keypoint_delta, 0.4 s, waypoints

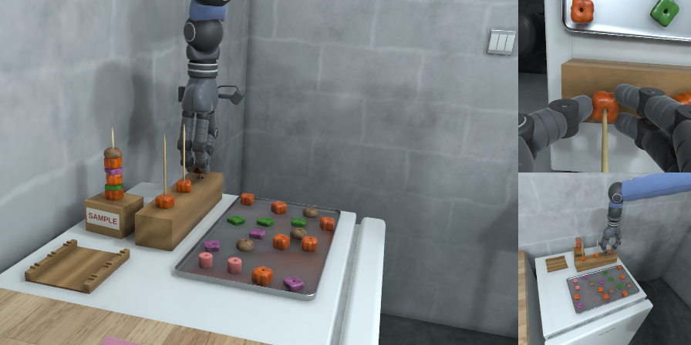R -105 318 1045, 0 100 1, -24 1 -97, 20, tips 0 -22 176, 15 18 178, -15 21 178. Base. Camera 419, 2 31 95, 100 -6 0

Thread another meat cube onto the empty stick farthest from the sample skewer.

R499480500503501512497501489t500493500i500508500m500506500 B500501500
